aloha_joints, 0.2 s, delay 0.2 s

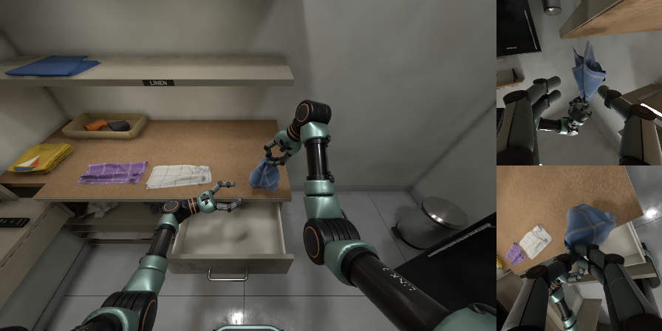R joints 44 -9 82 15 -111 133, 635 -84 1016, 20 38 -90, -45 -78 -43, 0, tips 0 -9 145, 12 1 147, -12 2 146. L joints 15 4 65 97 -69 160, 580 52 889, 38 -92 0, 91 38 16, 55, tips 0 37 145, 12 -35 147, -12 -36 147. Torso joints 726. Base. Head 0 45. Camera 136 0 1490, 70 0 -71, 0 -100 0
[0.264, 0.065, 1.137, 1.694, -1.212, 2.799, 0.44, 0.000, 0.037, 0.145, 0.012, -0.035, 0.147, -0.012, -0.036, 0.147, 0.769, -0.164, 1.425, 0.266, -1.932, 2.315, 0.00, 0.000, -0.009, 0.145, 0.012, 0.001, 0.147, -0.012, 0.002, 0.146, 0.726, 0.000, 0.000, 0.000, 0.002, 0.787]

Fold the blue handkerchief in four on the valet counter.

[0.334, 0.065, 1.056, 1.690, -1.267, 2.799, 0.44, 0.000, 0.037, 0.145, 0.012, -0.036, 0.147, -0.012, -0.036, 0.147, 0.779, -0.136, 1.400, 0.340, -1.941, 2.158, 0.00, 0.000, 0.015, 0.131, 0.012, -0.018, 0.135, -0.012, -0.015, 0.137, 0.726, 0.000, 0.000, 0.000, 0.002, 0.788]
